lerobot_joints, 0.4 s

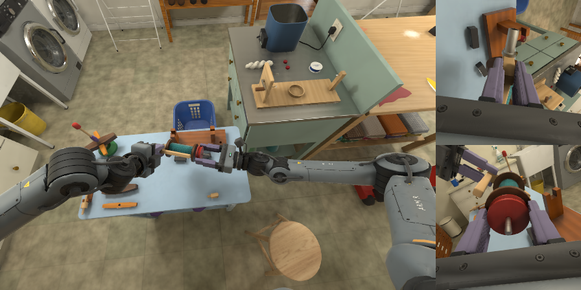R joints 53 50 -99 109 21 10 -114, 467 -7 990, 41 91 -3, 89 -41 -18, 55. L joints 70 53 -76 126 -61 -37 34, 499 133 1023, 58 -29 -76, 70 -30 65, 17. Torso joints 694. Base. Camera 220 -14 1565, 42 -10 -90, -22 -97 0
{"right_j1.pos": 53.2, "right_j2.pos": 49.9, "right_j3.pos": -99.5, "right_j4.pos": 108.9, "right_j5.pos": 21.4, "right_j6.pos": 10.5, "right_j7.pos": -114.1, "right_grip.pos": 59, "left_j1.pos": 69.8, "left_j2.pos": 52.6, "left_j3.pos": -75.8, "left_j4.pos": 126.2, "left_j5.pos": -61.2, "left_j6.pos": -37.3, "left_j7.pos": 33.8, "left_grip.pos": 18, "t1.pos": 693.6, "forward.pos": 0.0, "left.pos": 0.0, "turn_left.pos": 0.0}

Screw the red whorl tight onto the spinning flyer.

{"right_j1.pos": 46.5, "right_j2.pos": 49.9, "right_j3.pos": -90.6, "right_j4.pos": 108.9, "right_j5.pos": 16.4, "right_j6.pos": 11.3, "right_j7.pos": -64.3, "right_grip.pos": 52, "left_j1.pos": 69.6, "left_j2.pos": 52.8, "left_j3.pos": -75.7, "left_j4.pos": 126.3, "left_j5.pos": -60.6, "left_j6.pos": -37.2, "left_j7.pos": 33.7, "left_grip.pos": 0, "t1.pos": 693.6, "forward.pos": 0.1, "left.pos": 0.1, "turn_left.pos": 0.0}
